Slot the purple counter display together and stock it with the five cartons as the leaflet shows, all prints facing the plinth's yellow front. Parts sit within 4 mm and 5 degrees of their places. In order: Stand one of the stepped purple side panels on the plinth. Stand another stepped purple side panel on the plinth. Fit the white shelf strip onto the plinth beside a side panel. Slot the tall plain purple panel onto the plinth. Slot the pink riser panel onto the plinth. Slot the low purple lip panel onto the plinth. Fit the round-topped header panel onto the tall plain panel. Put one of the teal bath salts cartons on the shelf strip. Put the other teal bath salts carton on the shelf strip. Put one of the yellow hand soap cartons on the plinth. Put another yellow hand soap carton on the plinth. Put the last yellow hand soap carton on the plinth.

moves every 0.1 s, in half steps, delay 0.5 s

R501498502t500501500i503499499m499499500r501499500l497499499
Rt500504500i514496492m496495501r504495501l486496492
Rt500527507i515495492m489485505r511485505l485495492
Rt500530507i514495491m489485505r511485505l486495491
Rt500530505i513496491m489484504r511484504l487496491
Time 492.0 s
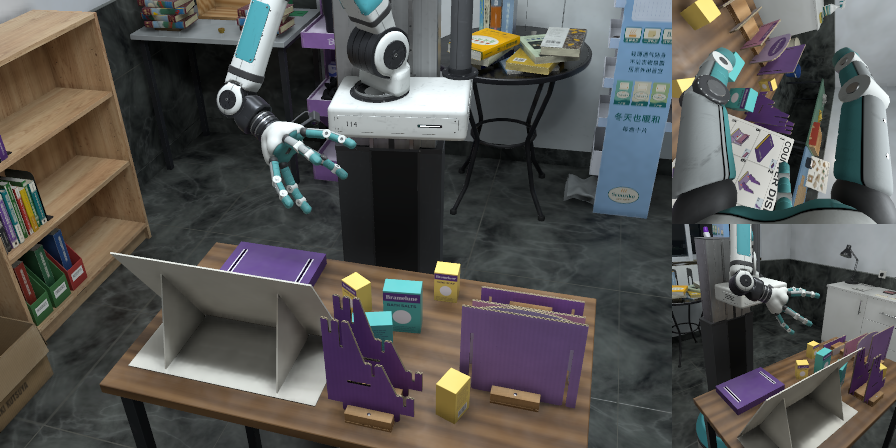C533 R481672563567544441454462419158t500410647i585472647m553573647r447573647l415472647e485561635

Rt500530501i511497491m489484502r511484502l489497491
Rt500530498i509497492m490486501r510486501l491497492
Rt500530496m491488500r509488500
Rt500524495m493491499r507491499
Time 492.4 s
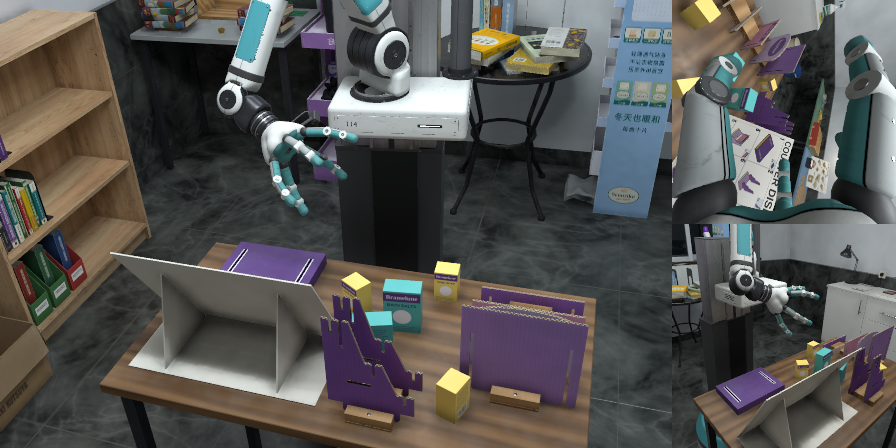C533 R481672563567544441454462419131t500431652i599468639m544561650r456561650l401468639e485561636

Rt500521495m495494498r505494498
Rt500514496m496495498r504495498
Rm497495498r503495498
Rm497495497r503495497
